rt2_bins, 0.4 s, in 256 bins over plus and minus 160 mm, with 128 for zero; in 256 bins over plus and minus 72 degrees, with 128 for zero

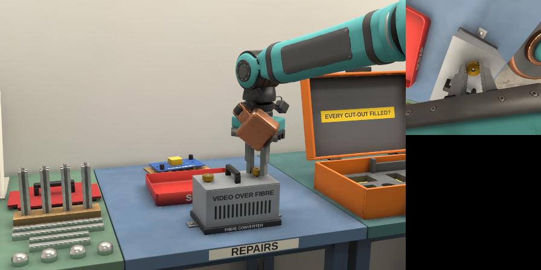R 569 57 119, 0 0 -100, -87 -50 0, 23. Camera -357 670 454, 87 -45 -23, -46 -89 0

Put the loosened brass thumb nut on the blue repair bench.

0 128 128 129 128 128 201 255
